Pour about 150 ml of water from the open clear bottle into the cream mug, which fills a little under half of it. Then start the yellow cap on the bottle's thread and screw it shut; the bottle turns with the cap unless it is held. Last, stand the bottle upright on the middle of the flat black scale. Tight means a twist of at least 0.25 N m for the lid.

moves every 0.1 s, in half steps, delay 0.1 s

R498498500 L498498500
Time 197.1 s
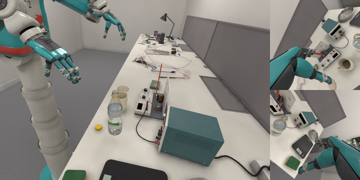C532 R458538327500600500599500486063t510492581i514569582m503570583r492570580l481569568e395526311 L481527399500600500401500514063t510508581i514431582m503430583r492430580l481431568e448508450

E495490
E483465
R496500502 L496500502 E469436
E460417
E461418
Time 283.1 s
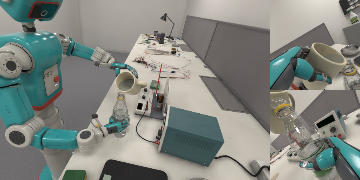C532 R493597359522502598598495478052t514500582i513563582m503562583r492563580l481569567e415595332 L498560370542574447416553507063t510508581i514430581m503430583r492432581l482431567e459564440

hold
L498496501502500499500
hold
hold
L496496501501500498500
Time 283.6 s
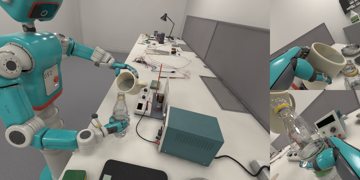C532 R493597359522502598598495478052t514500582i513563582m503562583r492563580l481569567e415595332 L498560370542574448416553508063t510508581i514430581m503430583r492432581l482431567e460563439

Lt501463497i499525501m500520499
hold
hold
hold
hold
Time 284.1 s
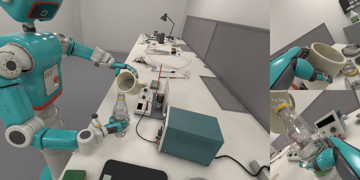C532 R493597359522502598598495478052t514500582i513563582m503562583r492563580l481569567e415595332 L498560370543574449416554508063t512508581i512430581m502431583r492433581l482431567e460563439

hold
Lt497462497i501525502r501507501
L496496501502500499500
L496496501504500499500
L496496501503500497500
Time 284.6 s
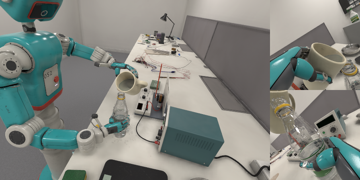C532 R493597359522502598598495478052t514500582i513563582m503562583r492563580l481569567e415595332 L498560370543575449416554508063t511508581i513430581m502431583r492433581l482431567e460563439

L496496501503500497500
hold
hold
Lt496462497i501525502m502519499
hold
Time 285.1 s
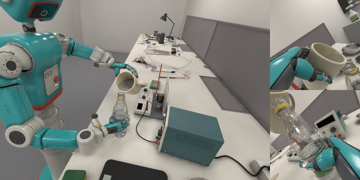C532 R493597359522502598598495478052t514500582i513563582m503562583r492563580l481569567e415595332 L497560370544575451417555509063t511508581i513430581m502431583r492432581l482431567e460563439

hold
hold
hold
L498496501501500498500
hold
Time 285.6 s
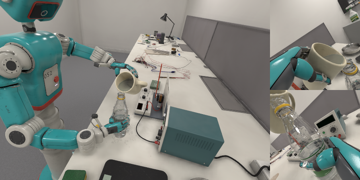C532 R493597359522502598598495478052t514500582i513563582m503562583r492563580l481569567e415595332 L498560370544575451417555509063t508508581i514430581m503431583r492432581l482431567e460563439

hold
L496498501t500462497i500524501m500520499
hold
L497498503495500504500
L497498505486498510500
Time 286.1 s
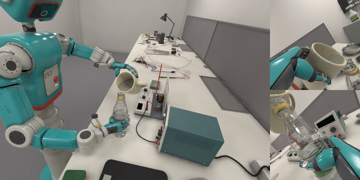C532 R493597359522502598598495478052t514500582i513563582m503562583r492563580l481569567e415595332 L498560370544575451417555510063t509508581i514430581m502431583r492432581l482431567e460563439

L500500506477498515500t501463497
L500500506473500514500
L500502506475500514500
L500502506480500510500e493506511
L503504510482500510500
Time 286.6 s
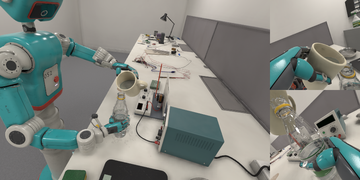C532 R493597359522502598598495478052t514500582i513563582m503562583r492563580l481569567e415595332 L498561371535569436411545499063t509508581i513430581m502431583r492432581l482431567e458566441

L506506513479498513500
L505510515473496514500
L503514518470492511500
L497516520473486508500
L493516519476480505500t501463497
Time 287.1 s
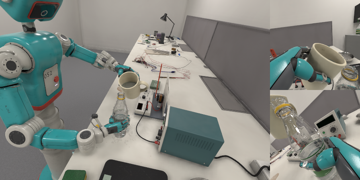C532 R493597359522502598598495478052t514500582i513563582m503562583r492563580l481569567e415595332 L499564374532556423407533486063t509508581i513430581m502431583r492432581l482431567e454570445

L489516518478476504500
L488516516480474502500
L486518517480474502500
L486518517480472502500e476532488
L486518517482472501500
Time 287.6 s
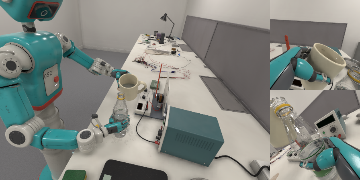C532 R493597359522502598598495478052t514500582i513563582m503562583r492563580l481569567e415595332 L498569379547542423412525459063t509508581i513430581m502431583r492432581l482431567e446580444

L487518519484472501500
L485520519484472501500
L485522519485470500500
L485524519485470500500
L485526521487470500500
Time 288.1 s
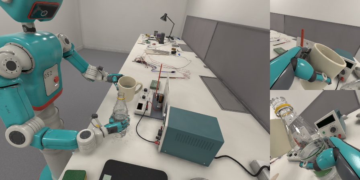C532 R493597359522502598598495478052t514500582i513563582m503562583r492563580l481569567e415595332 L495574384567532433426516434063t509508581i513430581m502431583r492432581l482431567e439588440

L485528521489468499500
L486530523491468498500e476516482
L484530523492468500500e478512483
L485530525494468500500
L484532523494466500500
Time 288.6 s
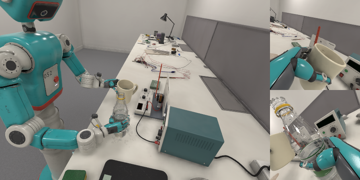C532 R493597359522502598598495478052t514500582i513563582m503562583r492563580l481569567e415595332 L492582391584526452449509415063t509508581i513430581m502431583r492431581l482431567e431594435

L484534523494466500500t502463497r500509502
L484534523494468500500
L484536523496468499500
L487540520496468499500
L488546516496470499500
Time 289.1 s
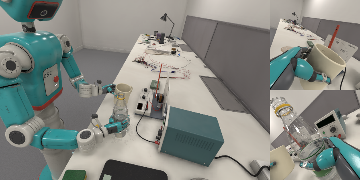C532 R493597359522502598598495478052t514500582i513563582m503562583r492563580l481569567e415595332 L488592398595524478477505403063t509508581i513430581m502431583r491431581l482431567e424597430

L491548511498476501500e498504480
L493546506498482501500e503502482
L496538501498488501500
L498526499500494500500
L498512501
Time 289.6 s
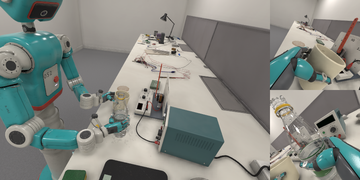C532 R493597359522502598598495478052t514500582i513563582m503562583r492563580l481569567e415595332 L487604400597524495494503400063t509508581i513430581m502431583r491431581l482431567e422598425

hold
L498500501
hold
hold
L500498500499498498500
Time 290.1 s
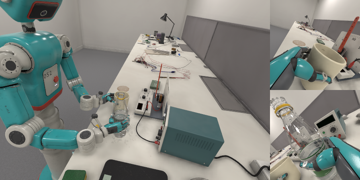C532 R493597359522502598598495478052t514500582i513563582m503562583r492563580l481569567e415595332 L487605400597524495494503400063t511507581i513430581m502431583r491432581l482431567e422598424

L500500500500498494500
L499500502502500491500
L499500502501502489500
L499502502501500489500e491500490
L500502500501500489500e481502478
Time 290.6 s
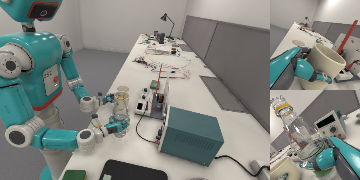C532 R493597359522502598598495478052t514500582i513563582m503562583r492563580l481569567e415595332 L487606400598518496495504400063t511507581i513430581m502431583r491432581l482431567e422598424

L498502501t499463497m502520499r501509501e481504478
L496502501e485502486
Le493502492
L499500502
hold
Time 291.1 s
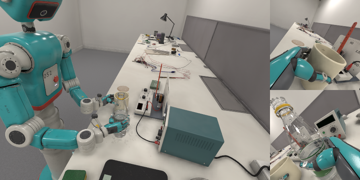C532 R493597359522501598598495478052t514500582i513563582m503562583r492563580l481569567e415595332 L487606400599514496495505400063t511508581i514430581m503431583r492432581l482431567e418598420

hold
hold
hold
hold
hold
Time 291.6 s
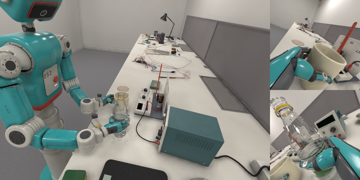C532 R493597359522501598598495478052t514500582i513563582m503562583r492563580l481569567e415595332 L487607400599514496495505400063t511508581i514430581m503431583r492432581l482431567e418598420

L498500501t498479502i499513502m501511500r500504501
L498500499t500498500i500501500m500501500r500501500
L496500499t500502499i500498499m500498499r500498499l500498499
L494498500t500504498i500496498m500496498r500496498l500496497
L494498500t499507497i500493496m500493496r500495497l500495496
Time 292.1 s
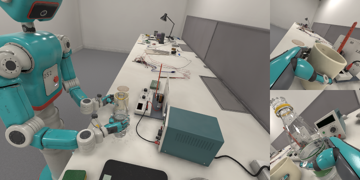C532 R493597359522502598598495478052t514500582i513563582m503562583r492563580l481569567e415595332 L487607400599514496495505400063t511509580i514428580m503429582r492430580l482429566e418598420

L494496500t499507497i500492496m500493496r500492496l500497498
L487490500503502503500t499504498i500497499m500496497
L480478502506506507500l499497498
L480450504512514511500
L482428501517518514500
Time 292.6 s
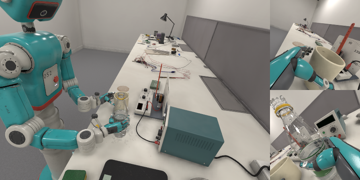C532 R493597359522501598598495478052t514500582i513563582m503562583r492563580l481569567e415595332 L484603400598518493492508401063t510516577i514422577m503422578r492422576l481425563e415599422

L482430495519522515500l500499499
L482446489520524517500e509498522
L485462484522524518500e521496521
L484474480522522518500e518496511
L482482476522522518500
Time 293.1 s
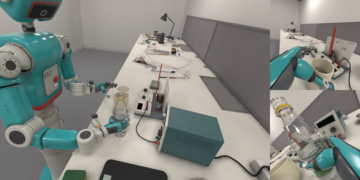C532 R493597359522502598598495478052t514500582i513563582m503562583r492563580l481569567e415595332 L480589396591536479469522407063t510516577i514423578m503422578r492422576l482425563e415598428

L482486476520524519500
L482490476520524519500
L482492474520524519500
L484492473520524519500
L484494473520524519500
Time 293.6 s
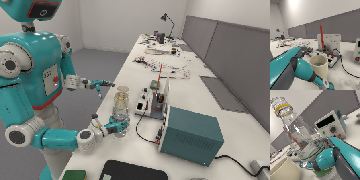C532 R493597359522501598598495478052t514500582i513563582m503562583r492563580l481569567e415595332 L475587389577556469446531422063t510516577i514423578m503422578r492422576l482425563e416598427

L483494472522522517500
L484496473522522517500
L486498473520524519500
L486500473520524519500
L486504475520522519500e522498481
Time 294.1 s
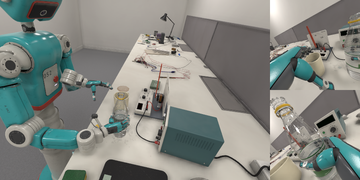C532 R493597359522502598598495478052t514500582i513563582m503562583r492563580l481569567e415595332 L471587382559574467426533442063t510516577i514423578m503422578r492422576l482425563e419598423

L488506474520522519500
L490510474520524519500
L490514474520524519500
L493516475520522519500
L495520476520522519500
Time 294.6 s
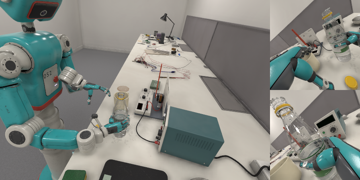C532 R493597359522502598598495478052t514500582i513563582m503562583r492563580l481569567e415595332 L468590374538588473410528465063t510516577i514423578m503422578r492422576l482425563e423597417

L495526476520524519500
L498532478520524519500
L500538477520522519500
L502542479520522519500
L504544478520522519500
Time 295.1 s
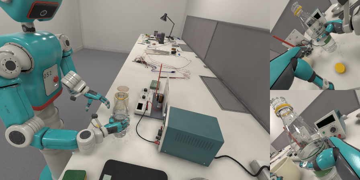C532 R493597359522501598598495478052t514500582i513563582m503562583r492563580l481569567e415595332 L467599368517597485402515489063t510516577i514423578m503422578r492422576l482425563e426596413

L504542478518522518500e528490496
L501536483515520514500e534488501
L500530487514514511500e525490499
L500520492509510508500e517492495
L501510496506506505500e514494498
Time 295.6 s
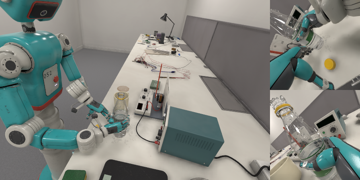C532 R493597359522502598598495478052t514500582i513563582m503562583r492563580l481569567e415595332 L468609363502600498400502507063t510516577i514423578m503422578r492422576l482425563e431594412

L499504498
L498502501501502502500
hold
L499498502
hold
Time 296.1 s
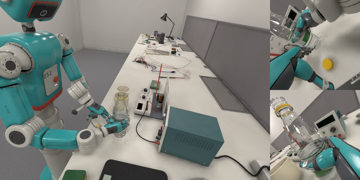C532 R493597359522501598598495478052t514500582i513563582m503562583r492563580l481569567e415595332 L468610363499600500401499510063t510516577i514423578m503422578r492422576l482425563e433594412

Ll500498498
Lt500498501i501501501m500501501r500504501l500499499
Lt500496503i501504503m500503503r500524502l500511506
Lt500493504i502507504m501506504r501547487l502534505
Lt500493503m501507503r501545470l504547487
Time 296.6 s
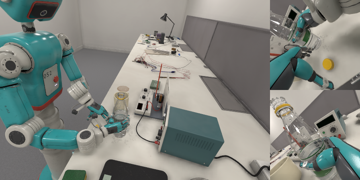C532 R493597359522501598598495478052t514500582i513563582m503562583r492563580l481569567e415595332 L468610363499600500401499510063t510514579i515424579m503424580r492436579l482431567e433593412

Lm501505502r500528469l504537471
Li500502501r500508478l502516471
Lr501501494l501503486
Ll500500495
L498504501t500492501i500512501m500512500r500500498
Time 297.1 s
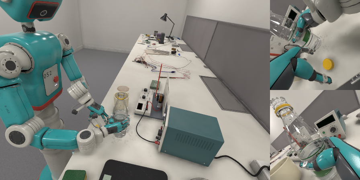C532 R493597359522501598598495478052t514500582i513563582m503562583r492563580l481569567e415595332 L468610363499600500400499510063t510508581i516430582m504430582r493474546l486475541e433593412

L496512501499500498500m500513500
L496520501t500492501i500510500m500511500
L497528503t500494500i500502499
L498530501t500495500i500501500
L498528501t500495500i500502500m500503500
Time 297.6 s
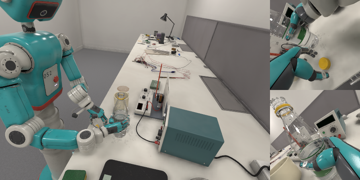C532 R493597359522501598598495478052t514500582i513563582m503562583r492563580l481569567e415595332 L468615363500600500401500510045t510498582i516442583m504443582r493474544l486474540e432594413

L498520501t500498500i500501500m500501500
L499512502
L499506502m500499500
hold
hold
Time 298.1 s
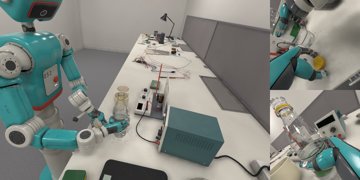C532 R493597359522501598598495478052t514500582i513563582m503562583r492563580l481569567e415595332 L468619363500600500400500510041t510495582i516443583m504444582r493474544l486474540e430595414

hold
hold
hold
hold
hold
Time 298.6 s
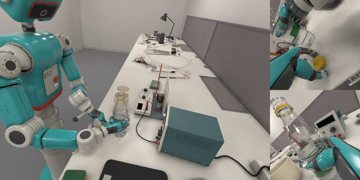C532 R493597359522501598598495478052t514500582i513563582m503562583r492563580l481569567e415595332 L468619363500600500400500510042t510495582i516443583m504444582r493474544l486474540e430595414

Lt500495500i500505500m500505500
hold
Li500505500m500505500
Lt500496500i500505500m500505500
Lt500496500i500505500m500505500
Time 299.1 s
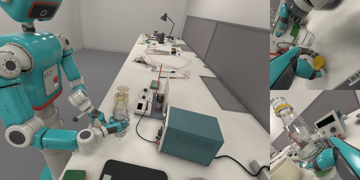C532 R493597359522501598598495478052t514500582i513563582m503562583r492563580l481569567e415595332 L468619363500600500400500510032t510491582i516448583m504449583r493474544l486474540e430595414

Lt500496500i500505500m500505500
Lt500501500i500505500m500501500
Lt500496499i500502499m500502499
Lt501486497i499505499m500505498r500499499l500500499
Lt502477494i499507498m500509497r500500498l501500498
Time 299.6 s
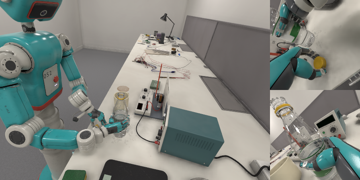C532 R493597359522501598598495478052t514500582i513563582m503562583r492563580l481569567e415595332 L468619363500600500400500510028t510490582i516453583m504452582r493474544l486474540e430595414

Lt502477494i499509498m500510497
Li499512497m500511496r500500498
Lt501479494r500500498l501500498
hold
Li498511497r500500498
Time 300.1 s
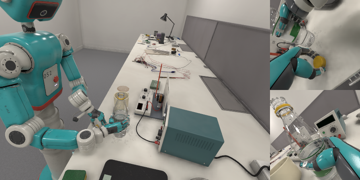C532 R493597359522501598598495478052t514500582i513563582m503562583r492563580l481569567e415595332 L468619363500600500400500510025t510487582i517453583m504452582r493474541l486474537e430595414

hold
Lt502478493r500500498l500500498e533488511
Le560474520
L501498502e571464521
L501498502e569458515
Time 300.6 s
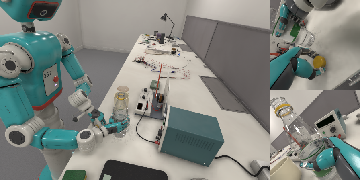C532 R493597359522501598598495478052t514500582i513563582m503562583r492563580l481569567e415595332 L468619363500600500401500510025t510487582i516453583m504452582r493474538l486474535e436593416

Le565454508
Le561448503
Le557442496
Le551438489
Le545436483
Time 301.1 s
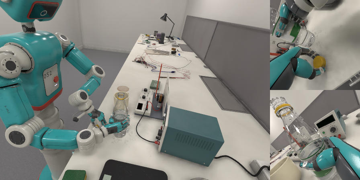C532 R493597359522502598598495478052t514500582i513563582m503562583r492563580l481569567e415595332 L468619363500600500401500510025t510487582i516453583m504452582r494474538l486474534e453580418

Le539432476
L499492502e529440479
L499478502t503479493r500499499l500499500e518460490
L498458501500496500500e512472499
L500432500500486500500e512466499
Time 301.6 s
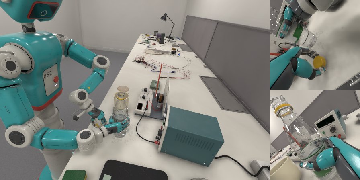C532 R493597359522501598598495478052t514500582i513563582m503562583r492563580l481569567e415595332 L468616363500600500400500510025t510487582i516453583m504452582r494473538l486474534e462565414

L501414502500478500500e512456492
L502408501500472500500e511454488
L502406499500468500500e508450483
L502406499500466500500e506432477
L502408499500464500500e501416477
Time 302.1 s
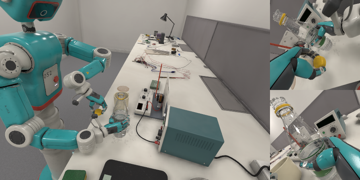C532 R493597359522501598598495478052t514500582i513563582m503562583r492563580l481569567e415595332 L469593363500600500401500486025t511487582i516453583m504452582r494473537l486473534e464554411

Re504500499 L504408501500464500500e496410478
L504408501500466500500e489414483
L506410500500466500500e485430484
L516416497500464500500e483446484
L536430494500464500500
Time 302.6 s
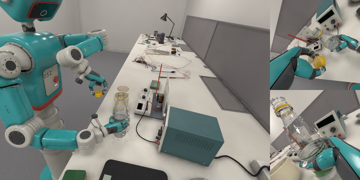C532 R493597359522501598598495478052t514500582i513563582m503562583r492563580l481569567e415595332 L471569362500600500411500455025t511487582i516453583m504452582r494473537l486473534e463532406

L557448489500468500500
L577472486500472500500
L581492486500478500500
L570508490500484500500
L546516495499490498500
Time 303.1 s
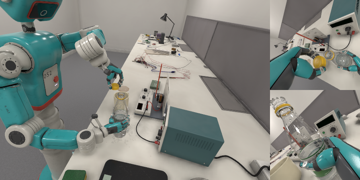C532 R493597359522501598598495478052t514500582i513563582m503562583r492563580l481569567e415595332 L489561358499600500425500434025t511487582i516453583m504452582r494473537l486473534e458528398

L521520500
L503516503
hold
hold
Lt500479494m500510497r500499500l500499499
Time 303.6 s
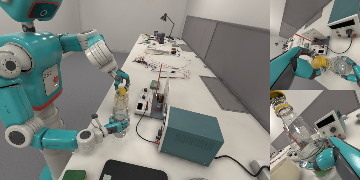C532 R493597359522501598598495478052t514500582i513563582m503562583r492563580l481569567e415595332 L493564358500600500427500432025t511487582i516453583m504452582r494473537l486473534e457531393

hold
hold
hold
hold
L495500506
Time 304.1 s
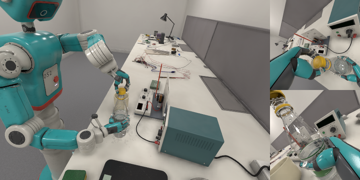C532 R493597359522501598598495478052t514500582i513563582m503562583r492563580l481569567e415595332 L493564358500600500427500432025t510487582i516453583m505452582r494472537l486472533e457531393

Lt503478494r500499499
hold
hold
hold
L496500501
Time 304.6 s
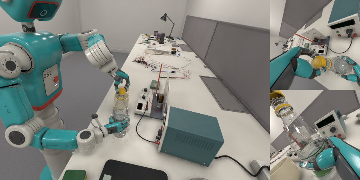C532 R493597359522501598598495478052t514500582i513563582m503562583r492563580l481569567e415595332 L493564358500600500427500432025t510487582i516453583m505452582r494471537l486472533e457531394

L496502501
L497506503
L497508503
L497508503
L497508503
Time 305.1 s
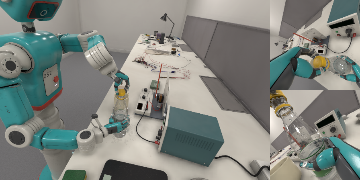C532 R493597359522501598598495478052t514500582i513563582m503562583r492563580l481569567e415595332 L493566358500600500427500432025t510487582i516453583m505452582r494471537l486472533e457532394

L497508505
L497510505
L497510503
L497506503t502476492i498513497m499513496
L497498503
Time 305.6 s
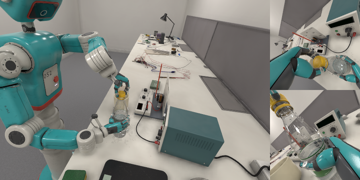C532 R493597359522502598598495478052t514500582i513563582m503562583r492563580l481569567e415595332 L493568358500600500427500432025t511487582i516453583m505452582r494471537l486472533e458533394

R499498502
L497500503
hold
hold
hold
